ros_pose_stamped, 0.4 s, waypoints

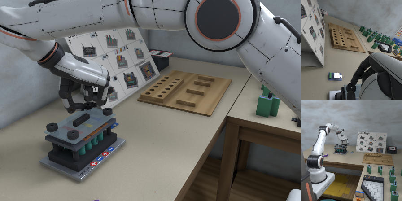R 712 12 98, 9 -8 -99, -47 -88 3, 9, tips 22 45 154, 25 86 156, 9 64 89, -14 61 79, -31 59 72. Base. Camera 173 497 469, 51 -74 -44, -83 -56 0
pose: {position: {x: 0.7123, y: 0.0124, z: 0.0976}, orientation: {x: 0.969, y: -0.238, z: 0.055, w: 0.029}}
gripper: {position: 0.0086}
thumb: {thumb_x: 0.0221, thumb_y: 0.0450, thumb_z: 0.1540}
index: {index_x: 0.0252, index_y: 0.0857, index_z: 0.1560}
middle: {middle_x: 0.0088, middle_y: 0.0641, middle_z: 0.0890}
ring: {ring_x: -0.0144, ring_y: 0.0607, ring_z: 0.0794}
little: {little_x: -0.0312, little_y: 0.0594, little_z: 0.0723}
base: {forward: 0.0000, left: 0.0000, turn_left: 0.000}

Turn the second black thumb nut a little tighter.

pose: {position: {x: 0.7131, y: 0.0115, z: 0.0968}, orientation: {x: 0.961, y: -0.270, z: 0.053, w: 0.032}}
gripper: {position: 0.0000}
thumb: {thumb_x: 0.0227, thumb_y: 0.0470, thumb_z: 0.1529}
index: {index_x: 0.0257, index_y: 0.0837, index_z: 0.1550}
middle: {middle_x: 0.0088, middle_y: 0.0635, middle_z: 0.0893}
ring: {ring_x: -0.0149, ring_y: 0.0605, ring_z: 0.0793}
little: {little_x: -0.0304, little_y: 0.0588, little_z: 0.0729}
base: {forward: 0.0001, left: 0.0001, turn_left: 0.000}
